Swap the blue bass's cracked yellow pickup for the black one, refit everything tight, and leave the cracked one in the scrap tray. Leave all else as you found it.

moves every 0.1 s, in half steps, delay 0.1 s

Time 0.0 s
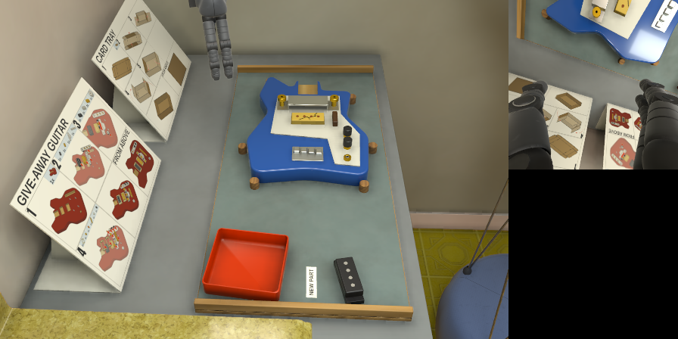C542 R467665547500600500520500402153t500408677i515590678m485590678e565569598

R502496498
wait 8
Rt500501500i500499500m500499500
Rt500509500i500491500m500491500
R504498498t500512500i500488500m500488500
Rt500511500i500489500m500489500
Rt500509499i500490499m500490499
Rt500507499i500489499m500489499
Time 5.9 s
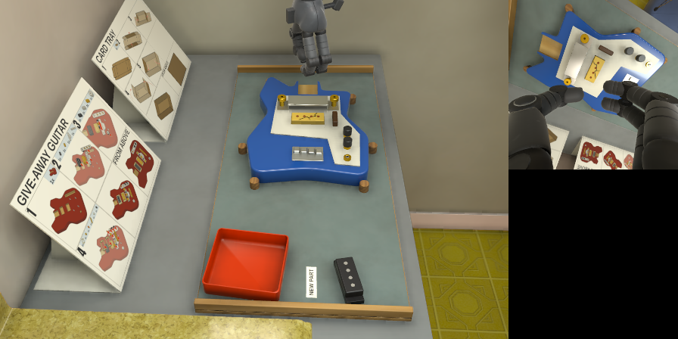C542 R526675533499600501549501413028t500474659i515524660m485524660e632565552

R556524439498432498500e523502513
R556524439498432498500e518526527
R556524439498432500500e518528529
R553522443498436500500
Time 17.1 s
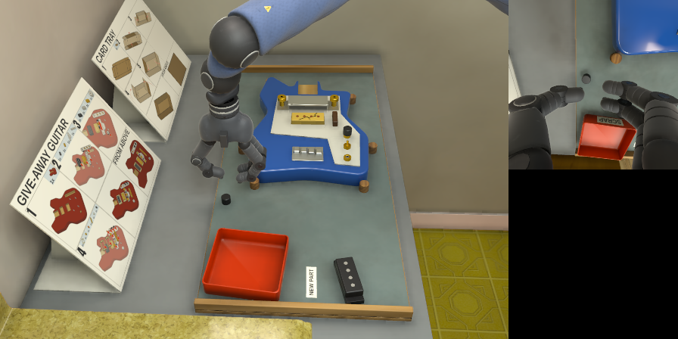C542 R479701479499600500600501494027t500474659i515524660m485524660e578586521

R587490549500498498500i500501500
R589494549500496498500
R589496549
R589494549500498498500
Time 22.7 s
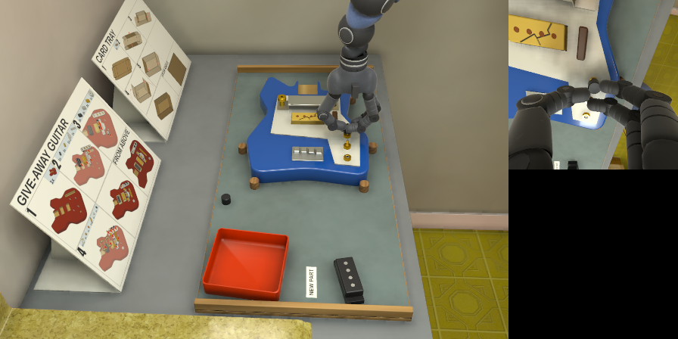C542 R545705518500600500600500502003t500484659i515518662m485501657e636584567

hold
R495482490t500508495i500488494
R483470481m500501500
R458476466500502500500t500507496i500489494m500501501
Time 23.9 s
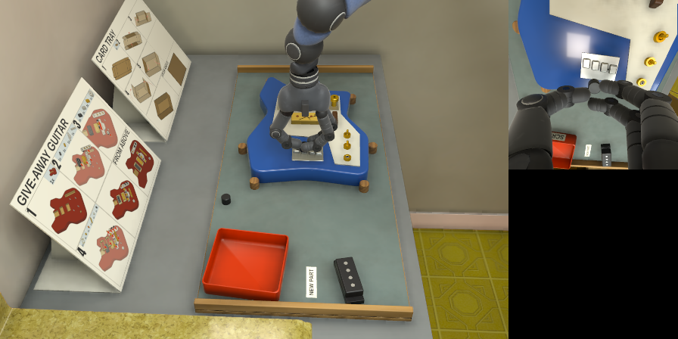C542 R512701493501600500600499498004t500484659i515518662m485502658e600580542

R421498437500502502500
R421498439502502502500
R421498437502504502500
R420496435e434514426
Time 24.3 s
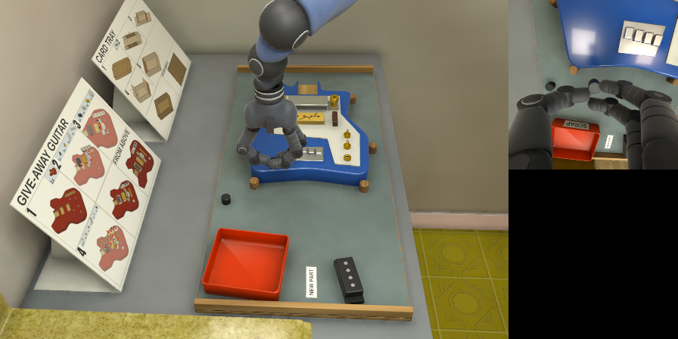C542 R492701479501600500600499495004t500484659i515518662m485502658e584583527

R419496437500502502500e436516422
R421502437500502502500e438522422
R427510442500502502500e440530424
R446532457500502502500e451538445
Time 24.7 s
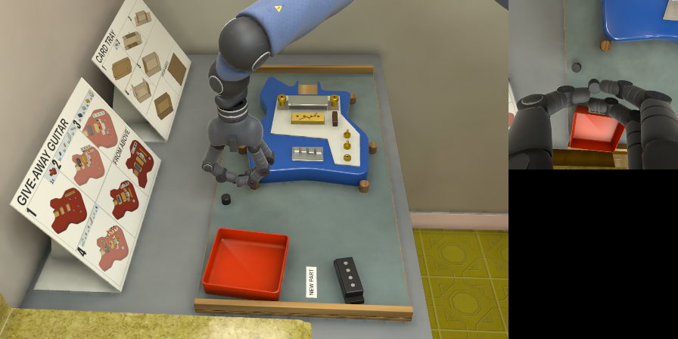C542 R474702466501600500600499494004t500484659i515518662m485502658e571586510

R469558474
R489564489
R500556498
R504540500
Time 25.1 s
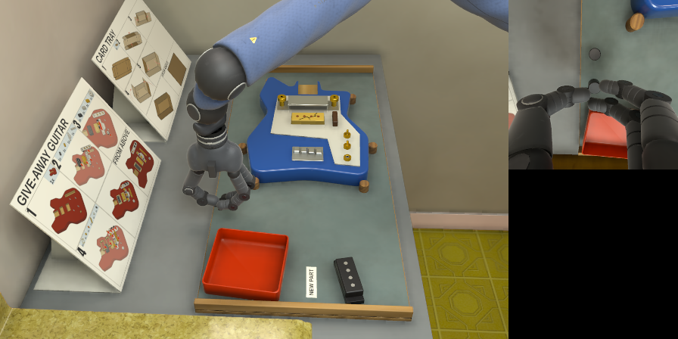C542 R470715463501600500600499493004t500484659i515518662m485502658e565595507

R502530498
R502514498
R502504498
hold
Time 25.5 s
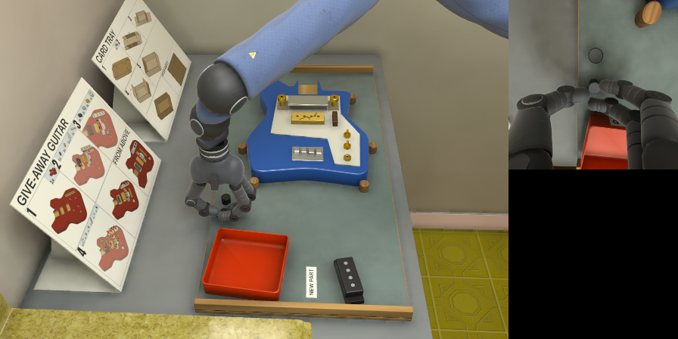C542 R470719463500600500600500493004t500484659i515518662m485502658e565598507

hold
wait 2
R502502498t500505497m500501501
R502506498t500504497i500491495
R500508498m500502501
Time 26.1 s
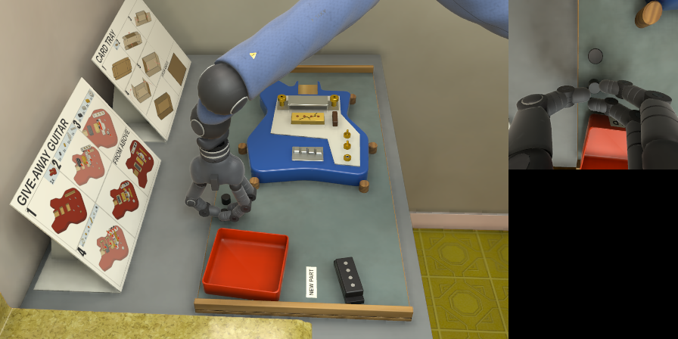C542 R470720463500600500600500493004t500483660i515518661m485503658e565598508

R500496498i500492496
Rt500505498i500492497
hold
hold
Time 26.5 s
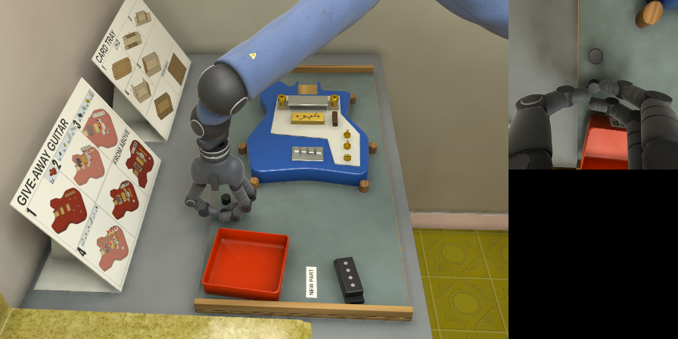C542 R470720463500600500600500493005t500483659i515517661m485504659e565598508

hold
hold
Rt500502499i500496498
Rt500500499i500499500
Rt500498500i500502500m500502500
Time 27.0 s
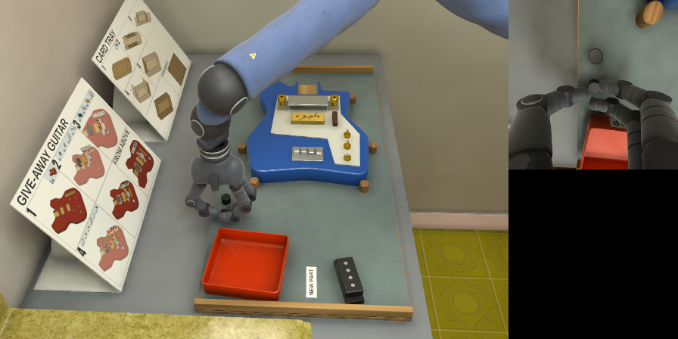C542 R470720463500600500600500493006t500483660i515517661m485504659e565598508

Rt500497500i500503500m500503500
Rt500496500i500505500m500505500
Rt500493500i500508500m500513501
Rt500494499i500504499m500514501
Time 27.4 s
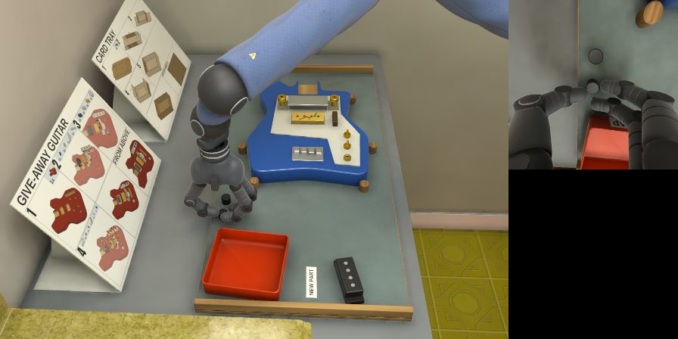C542 R470720463500600500600500493018t500477660i515523661m485512659e565598508

Rt500497499i500500499
Rt500501499m500506501
hold
hold
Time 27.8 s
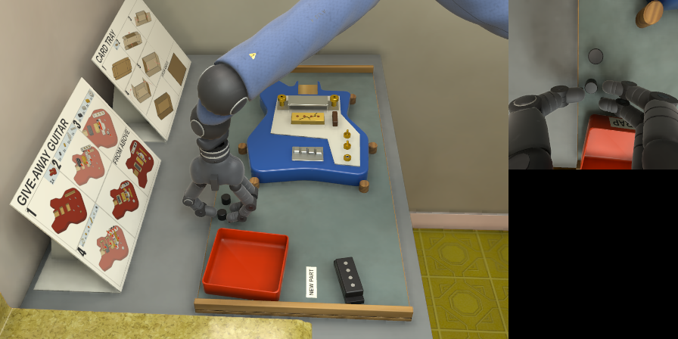C542 R470720463500600500600500493022t500477658i515522660m485521660e565598508

Rm500501500
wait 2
R502478498
R502458498
R506436500500502500500
R516426503500508500500
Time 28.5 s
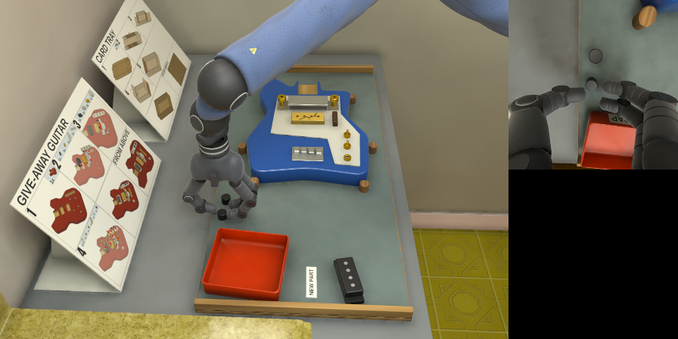C542 R470712463500600500600500493023t500477658i515522660m485521660e567594508

R539436514500520500500
R562456530500532500500
R578478539500540498500e548490571
R586490541500542498500
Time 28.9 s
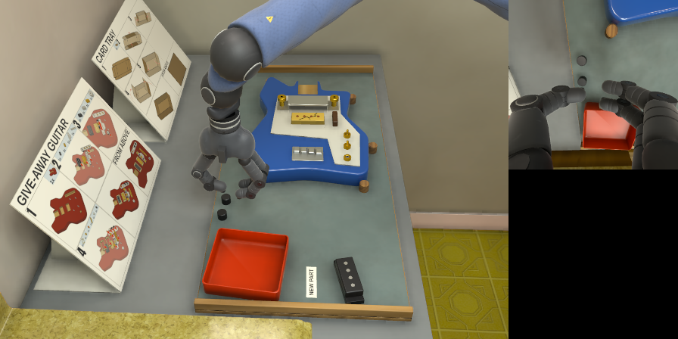C542 R480702468499600500597501475023t500477658i515522660m485521660e576588520

R588496539500544498500
R586498539500544498500
R586500541500544498500e555492561
R586498539500544498500e559476549
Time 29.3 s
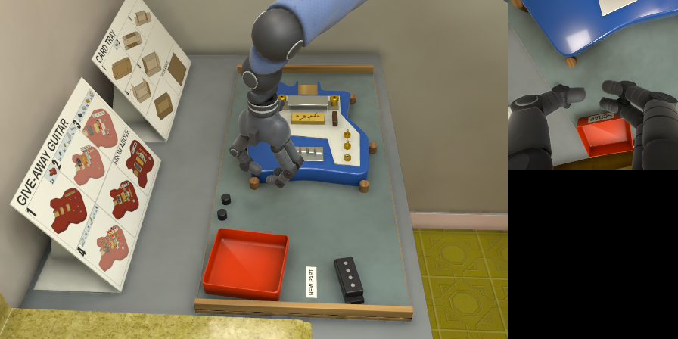C542 R499702477499600500584501445023t500477658i515522660m485521660e590587536

R588496539500544498500e561486554
R588498541500544498500
R586498541500542498500
R582498539500542496500
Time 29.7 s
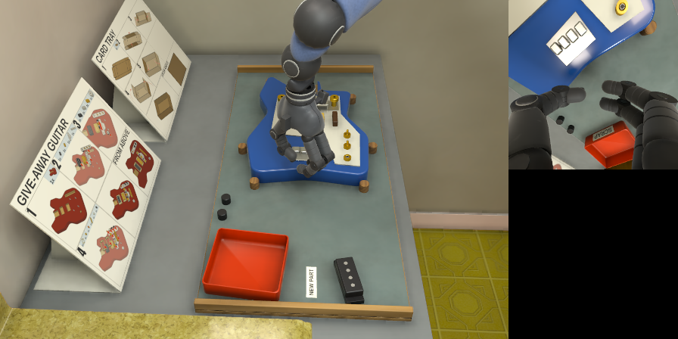C542 R520702487499600500557501418023t500477658i515522660m485521660e605586550

R576496534500538496500
R568496530500534498500e556510543
R559498525500528498500e548508535
R549500521500524498500e538510528
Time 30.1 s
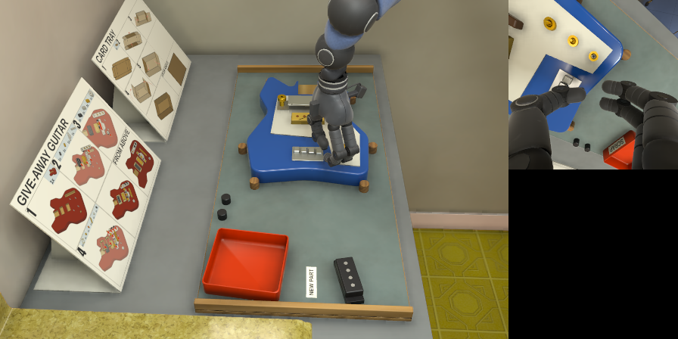C542 R534702494499600500536500407023t500477658i515522660m485521660e618588559

R535504516500518498500
R523506511500512498500
R514504503
R504500498502502500500
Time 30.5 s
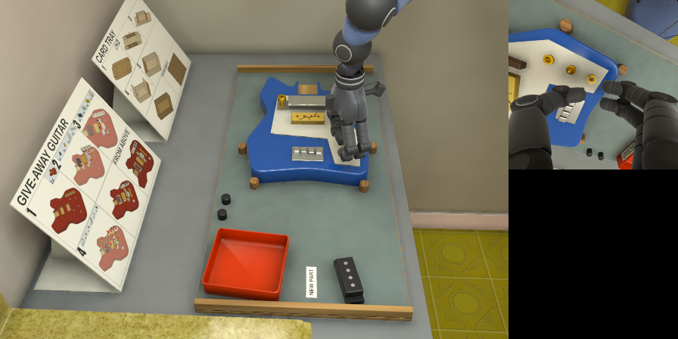C542 R541704497500600499525500403023t500477658i515522660m485521660e622589563

hold
hold
R498512500
R498528502
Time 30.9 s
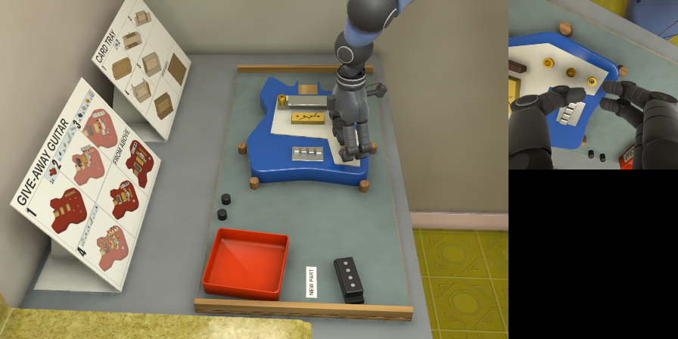C542 R540705497500600500524500403023t500477658i515522660m485521660e621590563

R498534502t500502499i500498499m500498499
R500526498t500501500i500499500m500499500
R502512496t500502499i500498499m500498499
R502502496t500504499i500496499m500497499
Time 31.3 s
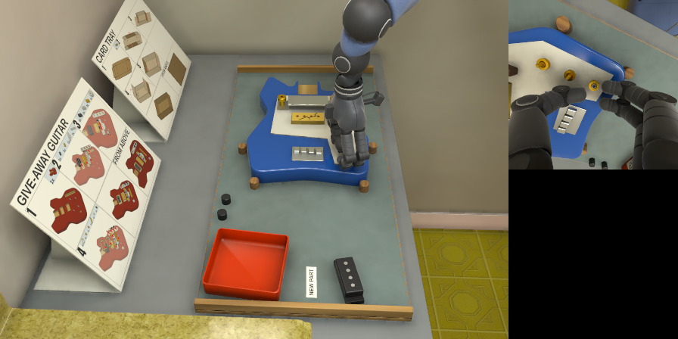C542 R540711498500600500524500403020t500478658i515521660m485520660e620593563

Rt500505498i500495498m500496499
Rt500499501i500500501m500500501
Ri500502501m500502501
hold
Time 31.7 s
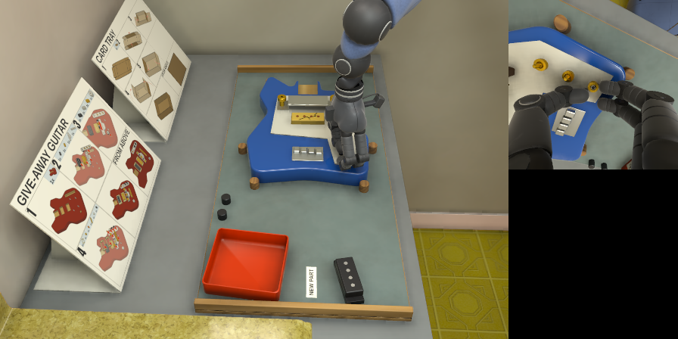C542 R540711498500600500524500403015t500481657i515518659m485518659e620594563

R500498498i500501500
R500502498
R502504498
R502506498
